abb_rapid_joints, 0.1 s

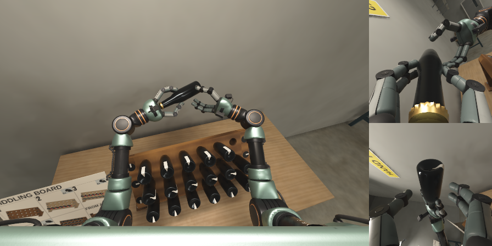R joints 12 4 102 89 -61 107, 579 -55 475, 46 88 12, 16 5 -99, 73, tips 0 -46 145, 12 45 147, -12 44 147. L joints 7 -4 109 75 -58 -15, 570 29 474, 56 -82 9, -57 -46 -68, 44, tips 0 30 145, 12 -31 146, -12 -30 146. Torso joints 867. Base. Head 0 52. Camera 130 -2 862, 62 0 -78, 0 -100 0
T_ROB_R: MoveAbsJ [12.2,4.4,101.6,89.1,-61.1,106.5], vmax, fine, tool0;
T_ROB_R: g_MoveTo 73.4;
T_ROB_R: Set_thumb [0.0,-45.9,145.5];
T_ROB_R: Set_index [11.5,44.8,147.2];
T_ROB_R: Set_middle [-11.5,44.3,146.9];
T_ROB_L: MoveAbsJ [6.9,-3.5,109.2,75.3,-58.1,-15.3], vmax, fine, tool0;
T_ROB_L: g_MoveTo 43.5;
T_ROB_L: Set_thumb [0.0,29.9,144.9];
T_ROB_L: Set_index [11.5,-31.4,146.5];
T_ROB_L: Set_middle [-11.5,-30.1,146.4];
Set_torso [866.8];
Set_base [0.0,0.0,0.0];
Set_head [0.0,51.5];

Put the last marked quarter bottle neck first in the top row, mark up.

T_ROB_R: MoveAbsJ [14.7,-0.7,98.9,84.1,-62.1,106.3], vmax, fine, tool0;
T_ROB_R: g_MoveTo 69.1;
T_ROB_R: Set_thumb [0.0,-41.9,145.5];
T_ROB_R: Set_index [11.5,41.8,147.1];
T_ROB_R: Set_middle [-11.5,40.3,146.9];
T_ROB_L: MoveAbsJ [6.8,-3.6,109.3,75.7,-58.1,-17.1], vmax, fine, tool0;
T_ROB_L: g_MoveTo 28.5;
T_ROB_L: Set_thumb [0.0,-2.7,131.2];
T_ROB_L: Set_index [11.5,-3.7,137.5];
T_ROB_L: Set_middle [-11.5,-4.3,138.5];
Set_head [-0.1,51.6];
